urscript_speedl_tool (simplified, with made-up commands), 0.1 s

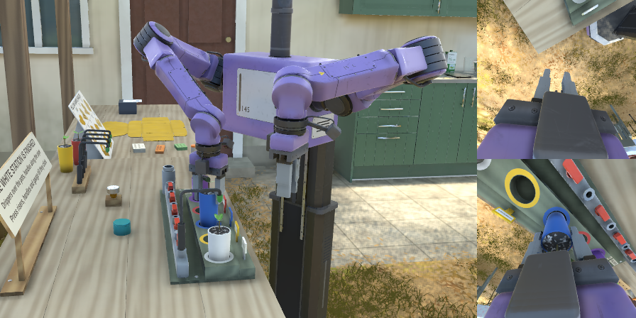R -69 506 1358, 1 100 2, -91 0 42, 55. L 111 368 1046, 0 100 0, 47 0 88, 26. Base. Camera 626, 1 28 96, 100 -2 0

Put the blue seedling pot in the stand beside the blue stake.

right: speedl(in_tool([0.001, 0.000, 0.027, 0.00, 0.00, 0.00]), a=5)
right: rq_move(115)
left: speedl(in_tool([0.000, 0.000, 0.000, 0.00, 0.00, 0.00]), a=5)
left: rq_move(185)
set_base([0.000, 0.000, 0.00])
